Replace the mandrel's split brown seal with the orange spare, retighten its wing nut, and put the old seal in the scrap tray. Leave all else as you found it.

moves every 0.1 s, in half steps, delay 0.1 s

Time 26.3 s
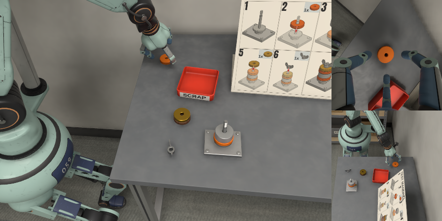C550 R484642438519591536598479501076t500454647i540523646m460523647e415533375

hold
R498502502
hold
hold
hold
R508510508
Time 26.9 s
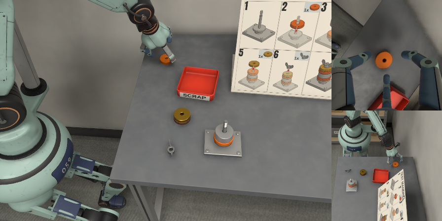C550 R483643440520591537598478500076t500454647i540523646m460523647e416533377

R515520516500500502500
R513522516
R508518512
R504516510
R504516508
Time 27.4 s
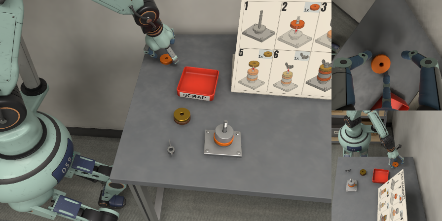C550 R486647443519591537598480500076t500454647i540523646m460523647e421536380

R504510506
hold
Rt500501500m499501500
hold
Rt500506500i495497500m505497500
